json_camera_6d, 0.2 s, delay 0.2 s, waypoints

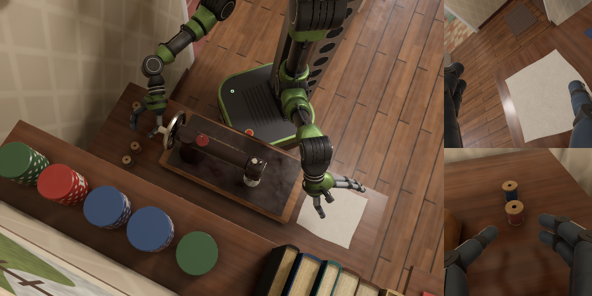R -296 -66 1299, -47 84 27, -84 -52 17, 50, tips 0 -34 145, 12 33 146, -12 33 146. L 370 166 1093, 72 52 46, -68 64 34, 126, tips 0 75 145, 12 -74 147, -12 -74 147. Camera 1271, -1 -31 -95
{"right": {"position": [-0.296, -0.066, 1.299], "rotation": [-0.284, 0.141, -0.948, -0.837, -0.519, 0.173], "gripper": 0.050, "thumb": [0.000, -0.034, 0.145], "index": [0.012, 0.033, 0.146], "middle": [-0.012, 0.033, 0.146]}, "left": {"position": [0.370, 0.166, 1.093], "rotation": [0.122, 0.565, -0.816, -0.683, 0.644, 0.344], "gripper": 0.126, "thumb": [0.000, 0.075, 0.145], "index": [0.012, -0.074, 0.147], "middle": [-0.012, -0.074, 0.147]}}

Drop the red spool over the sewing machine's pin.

{"right": {"position": [-0.293, -0.060, 1.298], "rotation": [-0.295, 0.157, -0.943, -0.835, -0.522, 0.174], "gripper": 0.050, "thumb": [0.000, -0.034, 0.145], "index": [0.012, 0.033, 0.146], "middle": [-0.012, 0.033, 0.146]}, "left": {"position": [0.371, 0.166, 1.093], "rotation": [0.122, 0.565, -0.816, -0.683, 0.644, 0.344], "gripper": 0.126, "thumb": [0.000, 0.075, 0.145], "index": [0.012, -0.074, 0.147], "middle": [-0.012, -0.074, 0.147]}}
